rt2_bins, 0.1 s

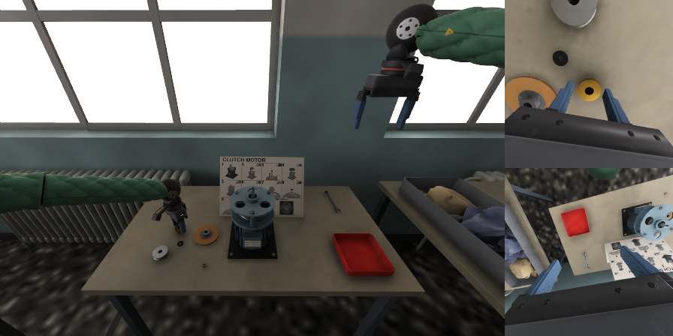R 663 -344 541, 0 0 -100, 0 100 0, 110. L 762 332 32, 0 0 -100, 64 77 0, 55. Base. Head 0 30. Camera 154 0 702, 86 0 -51, 0 -100 0

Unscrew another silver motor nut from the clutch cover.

0 128 128 128 128 128 128 0 128 128 145 128 128 118 129 128 128 128 128 128
